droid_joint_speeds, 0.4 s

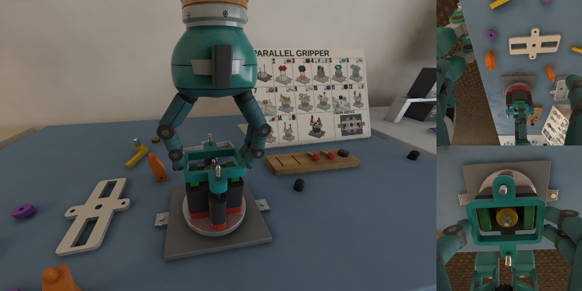R joints 88 41 -71 112 -95 90 -2, 379 -41 124, 0 0 -100, 1 -100 0, 79, tips 0 -52 146, 12 45 147, -12 45 147. L joints 75 97 -55 128 -65 74 45, 344 254 224, 0 -30 -95, 100 -7 3, 126, tips 0 75 145, 12 -74 147, -12 -74 147. Torso joints 474. Base. Head -9 30. Camera 197 -15 251, 85 -14 -51, -16 -99 0

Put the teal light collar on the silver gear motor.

[-0.07, -0.02, -0.05, -0.01, -0.10, -0.06, 0.01, 0.49, 0.000, 0.000, 0.000, 0.000, 0.000, 0.000, 0.000, 0.000, 0.000, 0.00, 0.00, 0.00, 0.00, 0.00, 0.00, 0.00, 0.00, 0.000, 0.000, 0.000, 0.000, 0.000, 0.000, 0.000, 0.000, 0.000, 0.000, 0.000, 0.000, 0.000, 0.00, 0.00]
